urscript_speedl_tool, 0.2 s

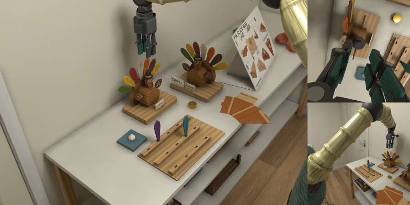R -58 665 1253, 0 100 0, 74 0 -67, 34. Base. Camera 966, -3 60 80, 100 4 0

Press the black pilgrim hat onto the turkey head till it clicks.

halt
